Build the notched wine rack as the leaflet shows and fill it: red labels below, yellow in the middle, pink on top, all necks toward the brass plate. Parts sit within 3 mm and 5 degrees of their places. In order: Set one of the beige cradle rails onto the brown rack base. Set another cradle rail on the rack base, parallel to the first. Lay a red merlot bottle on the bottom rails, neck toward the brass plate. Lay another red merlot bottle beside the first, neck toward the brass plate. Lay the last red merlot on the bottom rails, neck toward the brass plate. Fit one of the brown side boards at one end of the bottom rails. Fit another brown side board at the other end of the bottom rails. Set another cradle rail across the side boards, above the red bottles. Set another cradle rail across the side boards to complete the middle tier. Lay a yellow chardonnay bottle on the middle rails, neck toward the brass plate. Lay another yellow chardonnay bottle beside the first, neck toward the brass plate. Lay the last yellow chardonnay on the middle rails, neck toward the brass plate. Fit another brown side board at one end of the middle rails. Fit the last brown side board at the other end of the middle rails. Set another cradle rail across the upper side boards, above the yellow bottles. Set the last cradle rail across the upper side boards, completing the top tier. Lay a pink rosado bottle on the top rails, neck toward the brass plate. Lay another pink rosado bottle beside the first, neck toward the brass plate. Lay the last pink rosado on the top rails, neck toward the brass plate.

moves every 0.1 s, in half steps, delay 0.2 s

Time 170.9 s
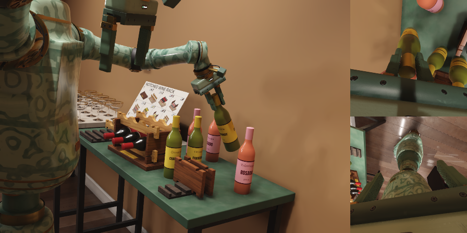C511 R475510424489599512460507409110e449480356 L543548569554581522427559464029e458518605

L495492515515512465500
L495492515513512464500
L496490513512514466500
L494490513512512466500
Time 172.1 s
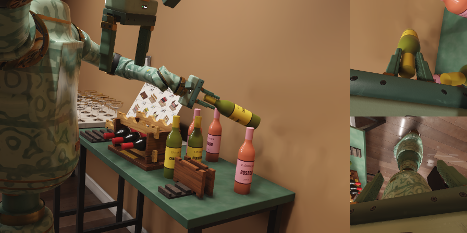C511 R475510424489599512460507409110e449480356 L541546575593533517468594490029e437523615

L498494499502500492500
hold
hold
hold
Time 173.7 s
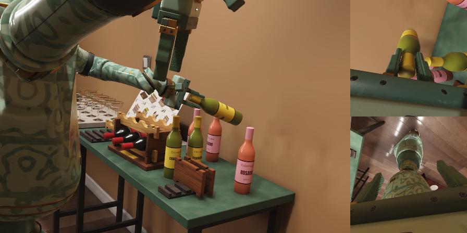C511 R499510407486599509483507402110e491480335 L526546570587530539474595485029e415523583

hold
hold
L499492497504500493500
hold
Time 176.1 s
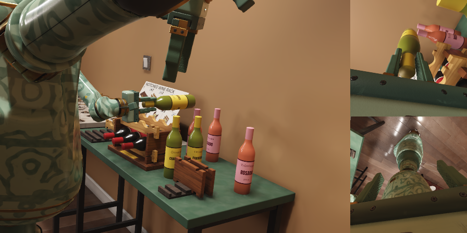C511 R500510407487599509484507401110e492480335 L481556587580494560507600501029e387515583

L455526509503496499500
L468520506
L480512504503498499500
L491508500
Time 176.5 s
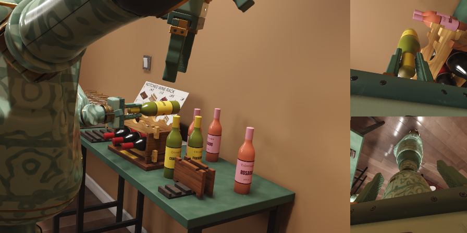C511 R500510407487599509484506401110e492480335 L470563590577495563506600500029e385514582

hold
hold
hold
hold
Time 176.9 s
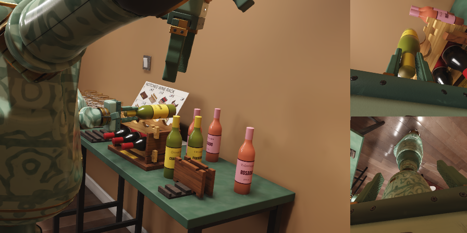C511 R500510407487599509484506401110e492480335 L468566590577497564505600500029e384515582

hold
L498492499
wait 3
L501498498504502496500
L501502498
L500508500504504497500
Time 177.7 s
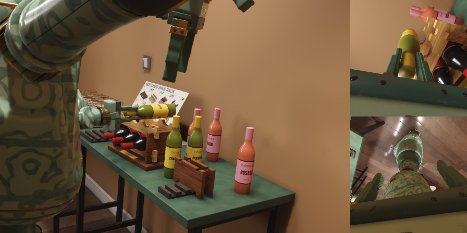C511 R500510407487599509484506401110e492480335 L468565590577497564505600500029e384514582

L500512500504504497500
L500514500504504497500
L500514500
L501512498
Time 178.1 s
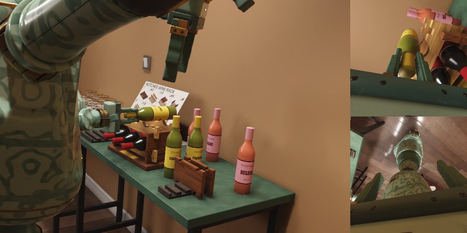C511 R500510407487599509484506401110e492480335 L468568590579497561504600500029e385516582

L499512497
L499510497
L498510499
L500506500
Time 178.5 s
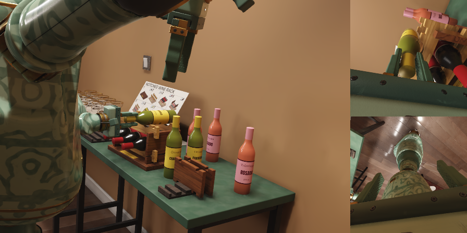C511 R500510407487599509484506401110e492480335 L469572590579497561504600499029e385519582

L500502500
L500500500501500498500
L498498499
hold
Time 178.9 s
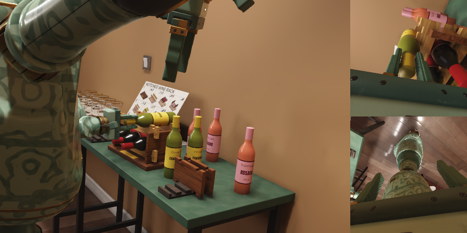C511 R500510407487599509484507401110e492480335 L469574590579496561505600500029e386520581

hold
L498500499497500501530
hold
hold
L500500500
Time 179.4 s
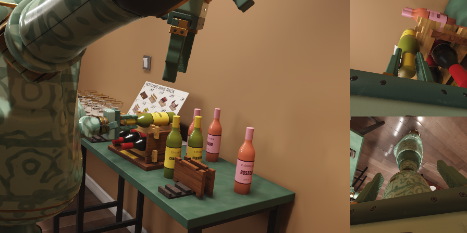C511 R500510407487599509484507401110e492480335 L468574590579497561504600499057e385520582

hold
hold
hold
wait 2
L500502500
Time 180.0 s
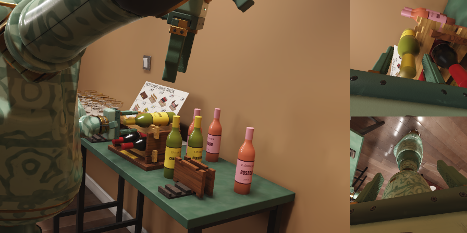C511 R500510407487599509484507401110e492480335 L469574590579497561504600499059e385520582

hold
hold
L498500499
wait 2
L494500495
L486500488
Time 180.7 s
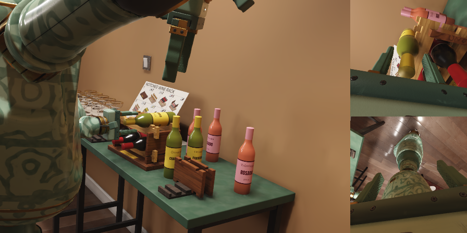C511 R500510407487599509484507401110e492480335 L468574590579497561504600499059e385520581

L471498477502500501500
L461498467
L465498463498498504500
L484498465496494504500
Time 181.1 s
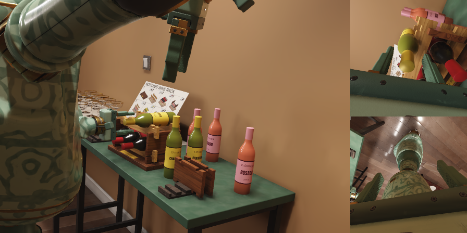C511 R500510407487599509484507401110e492480335 L463574586579497561504600500059e384520581

L520494477491486509500e517512502
L553492488487482513500e526520502
L578488501482480518500e533524501
L584490506478482518500e539524502
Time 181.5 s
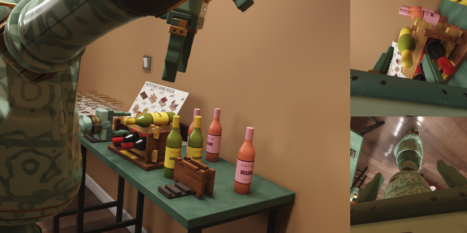C511 R500510407487599509484507401110e492480335 L466573581574506567498600493059e386522581

L578486510475486519500
L566484510473492522497
L547482512471500523500
L536480513470504525500
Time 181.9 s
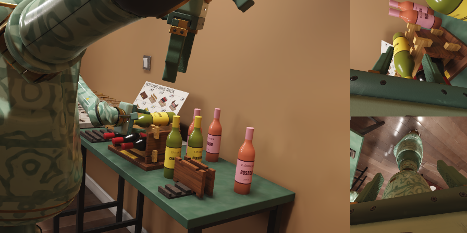C511 R500510407487599509484507401110e492480335 L482571582564528571484596476056e394525582

L526480515470506525500
L524480514470508525500
L524480514470508525500
L525480512469508527500
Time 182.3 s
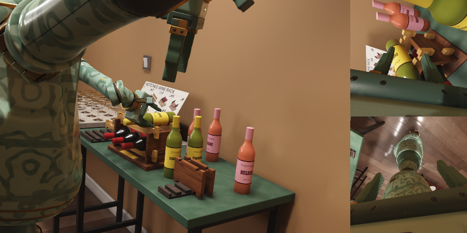C511 R500510407487599509484507401110e492480335 L489567585560553560467584458056e394516584

L523480512469508527500
L524480510471510526500
L523478507471510526500
L522478504471508528500
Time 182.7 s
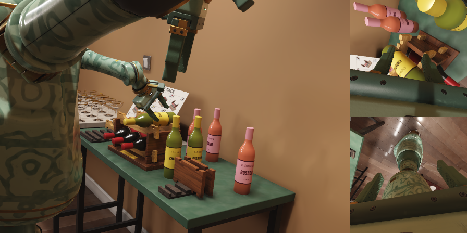C511 R500510407487599509484507401110e492480335 L494562587551575543449566445056e397513585

L523480494471508531500
L523484480474508530500
L523488462476506530500
L522490451477506533500
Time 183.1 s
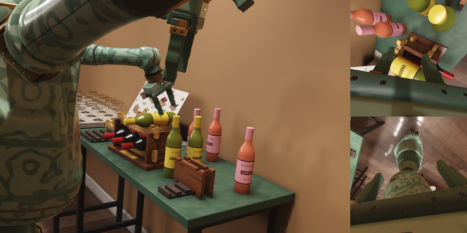C511 R500510407487599509484507401110e492480335 L499558586536590524434543438056e408515585

L523490444477504533500
L524490443480504532500
L519492447482504527500
L515492456486502524500
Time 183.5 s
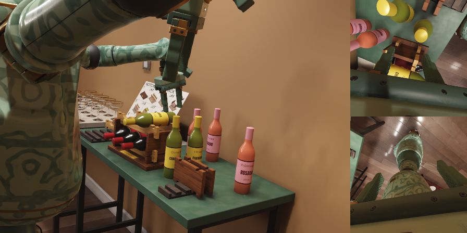C511 R500510407487599509484506401110e492480335 L504556576514599507425516436056e426516583

L510494471489500517500
L506496483493500510500
L502498492
hold
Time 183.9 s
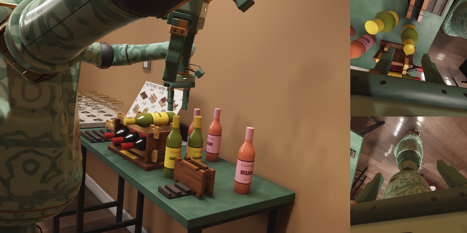C511 R500510407487599509484507401110e492480335 L506555569501600499423500436056e435514580

hold
hold
L500510500
L500522500
L500540500502500501500
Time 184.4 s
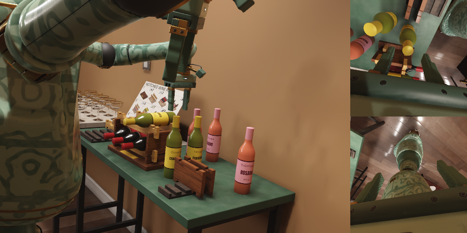C511 R500510407487599509484507401110e492480335 L507556569501600498423500436056e435514579

L500556500
L500564500
L500562500
L498546499
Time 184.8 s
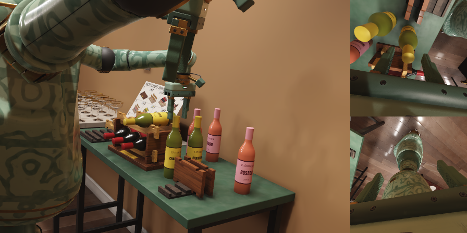C511 R500510407487599509484507401110e492480335 L507566569501600499423500436056e435519578

L498530499
L498514499
hold
hold
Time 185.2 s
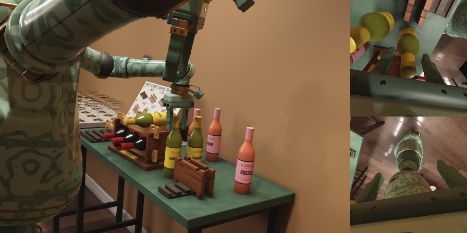C511 R500510407487599509484507401110e492480335 L507574569501600499423500436056e435523578

L500498500500500500460
L500498500500500500460
L500500500500500500461
hold
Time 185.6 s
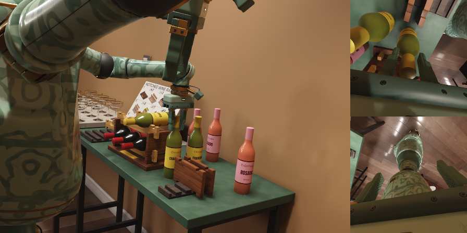C511 R500510407487599509484507401110e492480335 L507574569501600499423500436029e435523578

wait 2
L498486499
L500470500
L502440501
L501416498
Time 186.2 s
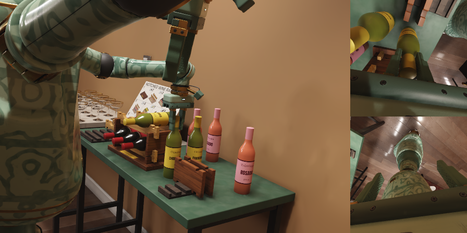C511 R500510407487599509484506401110e492480335 L507572569500600499423499436029e435522578

L501400498
L501404498
L502426501
L500450500
